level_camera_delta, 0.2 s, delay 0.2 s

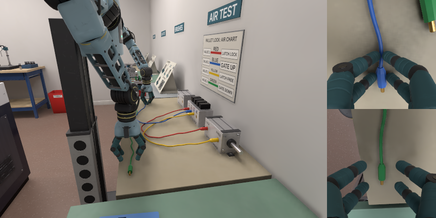R -120 361 546, 0 100 0, 99 0 11, 41, tips 19 -29 131, 19 28 131, -19 29 131, -19 -28 131. L -123 402 1295, 0 100 0, -95 0 30, 2, tips 19 9 133, 19 -9 132, -19 -15 131, -19 15 131. Base. Camera 418, 0 33 94, 100 0 0

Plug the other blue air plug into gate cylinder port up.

R501500500500500500501t500499500i500500500m500500500r500499500 L501503500500500500498t500479489i500529483m500527486r500473486 B500500500
